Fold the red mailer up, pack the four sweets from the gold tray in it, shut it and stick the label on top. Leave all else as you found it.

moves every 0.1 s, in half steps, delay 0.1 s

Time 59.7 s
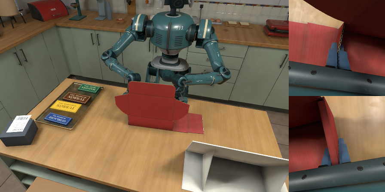C540 R485697437493591459402501519009e445649520 L542691422492593463403501522002e614652473

R500552500
R499552502
hold
hold
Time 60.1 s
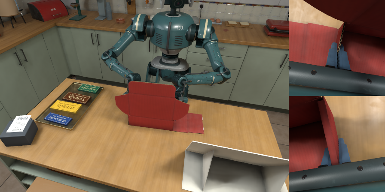C540 R485697437493591459402501518009e446649520 L542691422492593463402501522002e614652473

R498554499
R498556499
hold
hold
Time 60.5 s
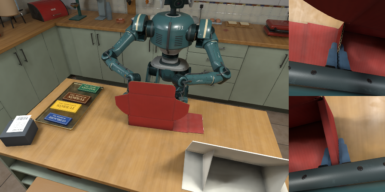C540 R485697437493591459402501518009e446649520 L542691422492592463403501522002e614652473

hold
hold
R498526499
R500500497498502503511e494492501
